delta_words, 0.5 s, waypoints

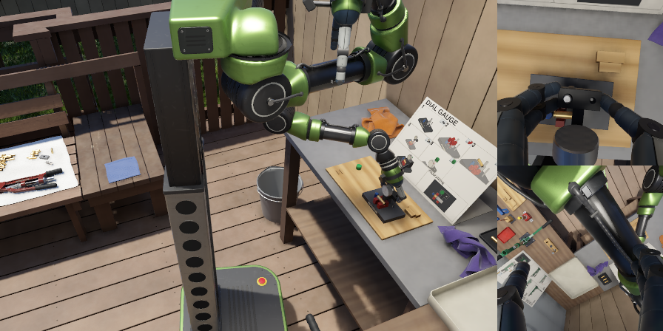R 188 416 809, 2 100 0, 15 0 99, 126, tips 0 -75 146, 12 74 147, -12 74 147. L 514 1081 1066, 29 95 12, 35 2 -94, 46, tips 0 31 145, 12 -32 146, -12 -32 146. Base. Camera 2017, -1 66 75, 100 1 0

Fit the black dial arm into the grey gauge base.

R right 0 L left 1 down 8 close 15t500487497i500511497m500512497 B500500500
